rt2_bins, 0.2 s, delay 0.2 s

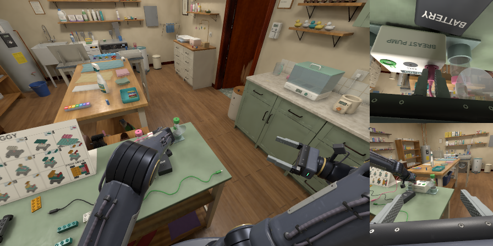R 287 -468 269, 84 53 -7, 53 -84 2, 110. L 658 -50 97, 71 18 -68, -25 97 -1, 12. Base. Camera 51 -29 692, 73 -24 -63, -32 -95 0

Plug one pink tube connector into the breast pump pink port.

0 128 128 128 128 128 128 0 127 128 128 128 128 128 254 128 128 128
